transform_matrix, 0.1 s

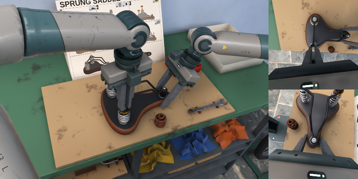R 578 -141 33, 0 42 -91, 100 0 0, 55. L 520 28 130, 0 0 -100, 19 -98 0, 12. Base. Camera 109 207 676, 61 -31 -73, -38 -92 8
right matrix: 0.006 1.000 -0.002 0.578 0.905 -0.005 0.425 -0.141 0.425 -0.004 -0.905 0.033; gripper: 0.055
left matrix: 0.982 0.189 0.003 0.520 0.189 -0.982 0.001 0.028 0.004 0.000 -1.000 0.130; gripper: 0.012
base: 0.000 0.000 0.000

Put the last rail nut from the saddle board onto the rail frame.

right matrix: 0.005 1.000 -0.003 0.578 0.906 -0.003 0.424 -0.141 0.424 -0.005 -0.906 0.033; gripper: 0.045
left matrix: 0.916 -0.401 0.002 0.519 -0.401 -0.916 -0.001 0.029 0.002 0.000 -1.000 0.129; gripper: 0.000
